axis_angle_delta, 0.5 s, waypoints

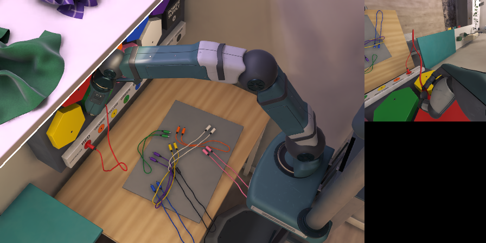R 666 212 567, 56 -42 -72, -3 85 -53, 2, tips 16 35 107, 18 57 109, 6 45 62. Base. Camera 95 681 1493, 27 -48 -83, -86 -51 1

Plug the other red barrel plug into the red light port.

position: 2.5 -0.1 0.2; rotation: 0.38 -0.92 -0.06 0.5; gripper: 0.0; thumb: 0.3 1.7 -1.1; index: 0.3 -1.6 -1.0; middle: 0.0 -0.1 0.1
base: 0.0 0.0 0.0
